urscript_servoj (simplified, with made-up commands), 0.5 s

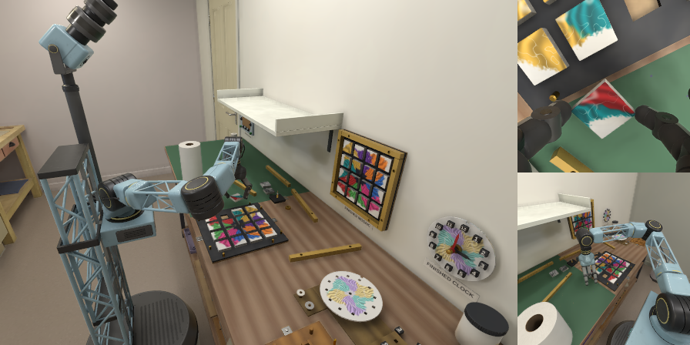R joints 59 76 101 122 -74 90 -85, 586 7 1037, 3 1 -100, -87 50 -2, 71, tips 0 -49 176, 30 100 174, 0 46 178, -30 98 175. Torso joints 525. Base. Camera 213 -1168 1734, 36 84 -42, 92 -39 1
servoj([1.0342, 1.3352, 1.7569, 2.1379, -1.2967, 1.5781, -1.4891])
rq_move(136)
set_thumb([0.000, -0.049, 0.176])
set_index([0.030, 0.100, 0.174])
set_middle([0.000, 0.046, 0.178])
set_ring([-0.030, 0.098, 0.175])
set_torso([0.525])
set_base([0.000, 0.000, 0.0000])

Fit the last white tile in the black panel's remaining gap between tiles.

servoj([1.2932, 1.3454, 1.7980, 2.3172, -1.2651, 1.5673, -1.3426])
rq_move(160)
set_thumb([0.000, -0.043, 0.175])
set_index([0.030, 0.100, 0.175])
set_middle([0.000, 0.037, 0.177])
set_ring([-0.030, 0.097, 0.175])
set_base([0.000, 0.000, 0.0004])
